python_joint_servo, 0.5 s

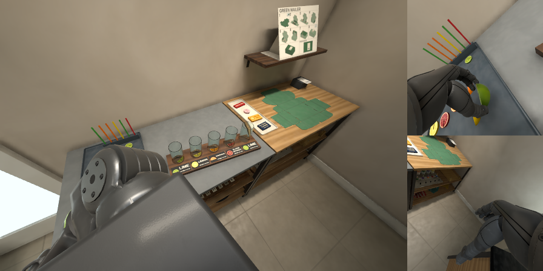R joints 34 121 -28 129 100 -48 28, 386 -391 1310, 0 0 -100, 100 0 0, 81, tips 13 -10 103, 18 89 104, 3 90 105, -11 90 102, -24 88 86. L joints -53 0 53 118 13 -53 48, 49 548 944, 1 2 -100, -14 -99 -2, 44, tips 12 -10 105, 20 -70 106, 5 -62 105, -8 -35 51, -18 -34 46. Torso joints 917. Base. Head 50 48. Camera 100 59 1586, 43 51 -74, 76 -64 0
right.servo_j([0.600, 2.114, -0.483, 2.245, 1.747, -0.845, 0.482])
right.gripper.move(0.081)
right.move_thumb(0.013, -0.010, 0.103)
right.move_index(0.018, 0.089, 0.104)
right.move_middle(0.003, 0.090, 0.105)
right.move_ring(-0.011, 0.090, 0.102)
right.move_little(-0.024, 0.088, 0.086)
left.servo_j([-0.929, 0.005, 0.932, 2.066, 0.234, -0.930, 0.831])
left.gripper.move(0.044)
left.move_thumb(0.012, -0.010, 0.105)
left.move_index(0.020, -0.070, 0.106)
left.move_middle(0.005, -0.062, 0.105)
left.move_ring(-0.008, -0.035, 0.051)
left.move_little(-0.018, -0.034, 0.046)
torso.move(0.917)
base.move(0.000, 0.000, 0.000)
head.move(0.870, 0.839)

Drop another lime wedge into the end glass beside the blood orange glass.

right.servo_j([0.599, 2.113, -0.483, 2.245, 1.746, -0.844, 0.483])
left.servo_j([-0.916, 0.227, 0.927, 2.403, 0.329, -1.321, 0.853])
left.gripper.move(0.028)
left.move_thumb(0.013, -0.014, 0.105)
left.move_index(0.020, -0.066, 0.105)
left.move_middle(0.005, -0.061, 0.105)
